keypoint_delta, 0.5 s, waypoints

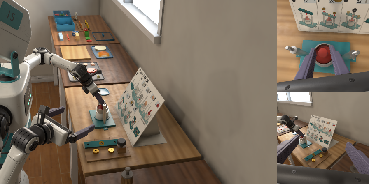R -184 670 1058, 43 23 87, 85 21 -48, 128. L -142 958 1694, 45 86 24, 48 0 -88, 38. Base. Camera 1926, 3 46 89, 100 -6 0

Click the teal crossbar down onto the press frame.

L469464445491507500488501508 B500500500
